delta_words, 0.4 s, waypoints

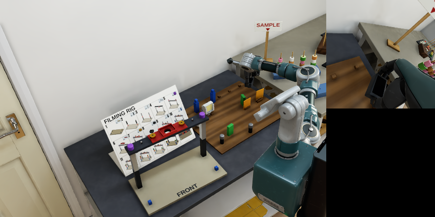R 356 1210 1638, 0 100 2, 45 -2 89, 52, tips 15 13 124, 24 80 125, 7 81 125, -10 42 57, -21 41 52. Base. Camera 2085, -7 64 77, 99 11 0

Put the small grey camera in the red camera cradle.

R left 47 up 66 near 47 ccw 19 close 14t502527495i499486498m499487497r499501499l500501499 B500500500
